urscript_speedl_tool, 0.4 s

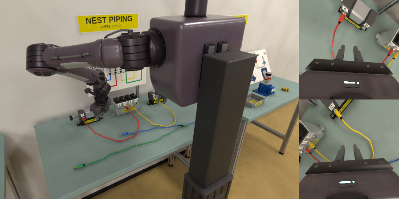R 79 596 1135, -14 93 35, 98 17 -6, 27. L -271 597 960, -23 91 33, 54 -17 83, 27. Base. Camera 702, 0 46 89, 100 -1 0

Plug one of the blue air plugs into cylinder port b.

speedl(in_tool([0.029, 0.219, -0.019, -0.35, 0.10, 0.60]), a=5) # right
rq_move(192) # right
speedl(in_tool([-0.108, 0.048, -0.022, 0.29, 0.06, -0.42]), a=5) # left
rq_move(192) # left
set_base([0.000, 0.000, 0.000])
